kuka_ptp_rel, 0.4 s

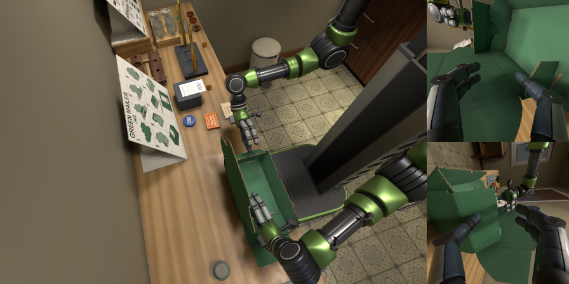R joints 2 -3 86 42 -86 -96, 433 -23 922, 0 99 -15, 0 15 99, 58, tips 0 -37 145, 12 38 147, -12 38 147. L joints 19 5 80 28 -90 -102, 493 176 893, 15 -92 -37, -5 37 -93, 60, tips 0 40 145, 12 -38 147, -12 -38 147. Torso joints 735. Base. Camera 629 297 1619, -9 -47 -88, -97 25 -4

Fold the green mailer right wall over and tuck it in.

R: GRIP(60.2)
R: SET_thumb({thumb_x 0.0, thumb_y -1.0, thumb_z -0.2})
L: GRIP(85.8)
